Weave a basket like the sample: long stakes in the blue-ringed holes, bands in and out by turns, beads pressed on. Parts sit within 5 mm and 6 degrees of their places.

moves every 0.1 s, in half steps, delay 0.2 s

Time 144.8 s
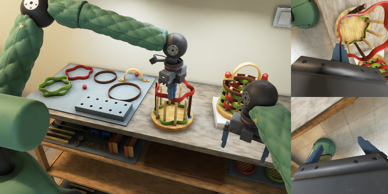C535 R573650388499600499584500446110e585643274 L522640452500600500571500571003e400559476

L497508501
L497502501
hold
hold
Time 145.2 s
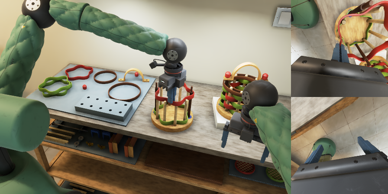C535 R573649388499600499584500446110e585643274 L522644452500600500571500571003e400560476

hold
hold
hold
L496496500
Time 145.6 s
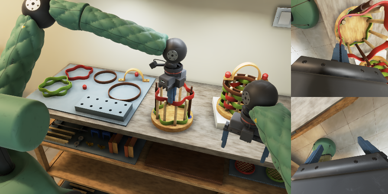C535 R573649388499600499584500446110e585643274 L522644452500600500571500571003e400560476

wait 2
L497498501
hold
L497504501
L496514500
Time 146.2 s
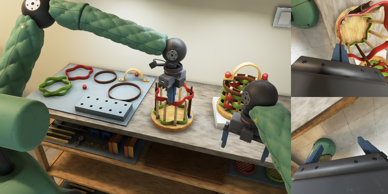C535 R573649388499600499584500446110e585643274 L522644452500600500571500571003e400560476

L496532500
L497552501e527522510
L498566499e531524511
L498570499e533528512
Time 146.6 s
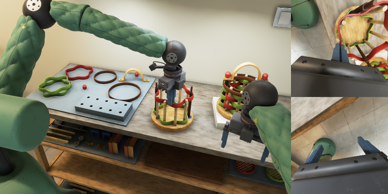C535 R573649388499600499584500446110e585643274 L522647452500600500571500571003e401561477

L497560498e530526512
L496544500e525522509
L497524498500500500515
L497510498
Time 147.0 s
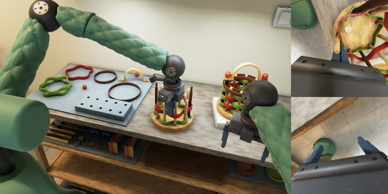C535 R573650388499600499584500446110e585643274 L522661453499600500571500571003e404565479

hold
hold
hold
hold
